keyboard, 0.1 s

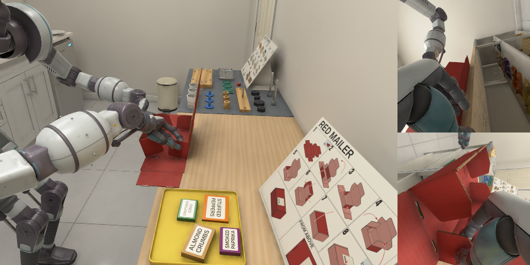R -66 538 910, 75 66 -1, -1 2 100, 0, tips 22 49 153, 30 67 154, 5 64 154. L -186 639 1305, 86 24 -45, 39 28 88, 31, tips 22 -32 154, 30 -83 154, 6 -84 155. Base. Camera 1460, 1 47 88, 100 -3 0

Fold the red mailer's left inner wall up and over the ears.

L> d16 s1 e1
